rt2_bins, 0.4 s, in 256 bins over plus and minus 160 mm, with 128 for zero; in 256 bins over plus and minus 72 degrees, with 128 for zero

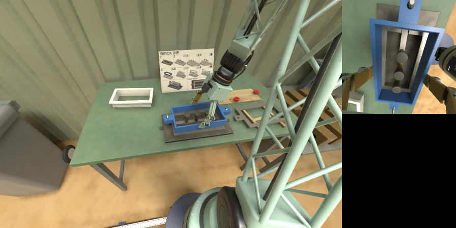R 514 -49 91, 2 32 -95, -100 4 -1, 159. Base. Head -11 48. Camera 58 195 648, 66 -13 -74, -19 -98 0

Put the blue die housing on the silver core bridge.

0 128 128 115 128 128 128 41 128 128 128 128 128
